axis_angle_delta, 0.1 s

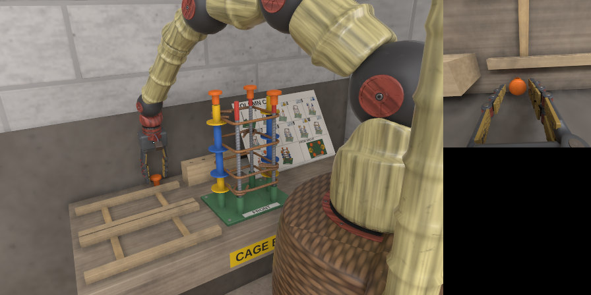R 807 -170 48, 19 -9 -98, 43 90 0, 55. Base. Camera -25 481 518, 58 -74 -35, -80 -60 -5

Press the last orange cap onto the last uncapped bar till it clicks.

position: 0.0 -0.1 -0.9; rotation: 0.09 0.97 0.22 0.1; gripper: 1.5
base: 0.0 0.0 0.0
